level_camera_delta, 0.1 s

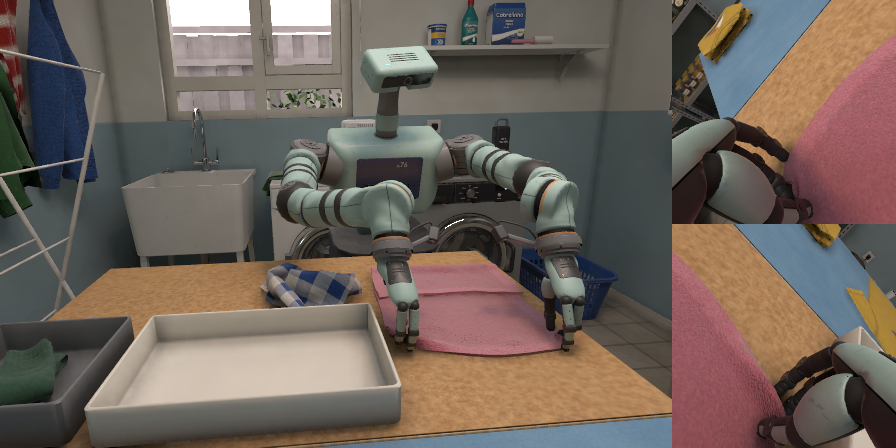R 96 326 570, 0 100 8, 3 8 -100, 12, tips 12 28 105, 18 63 106, 3 43 107. L 332 327 577, 0 100 8, -3 -8 100, 22, tips 12 -24 105, 18 -76 104, 4 -41 106. Base. Camera 1161, -1 25 97, 100 2 0

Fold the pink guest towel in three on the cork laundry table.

R499504502501500500488t500506500i500493499m500495498 L500506502502500500484t501496499i500505501m500501499 B500500500
